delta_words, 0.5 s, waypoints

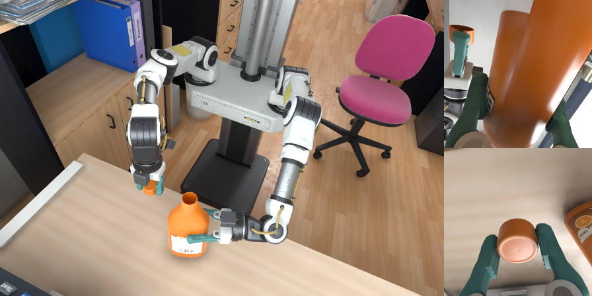R -123 633 423, -1 100 -5, 96 0 -26, 37. L -1 626 319, -100 0 1, -1 0 -100, 61. Camera 1512, 8 73 67, 99 -11 0

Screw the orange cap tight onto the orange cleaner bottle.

R left 24 up 127 away 43 tipnear 1 cw 11 close 10 L left 63 up 5 away 78 cw 1 close 4
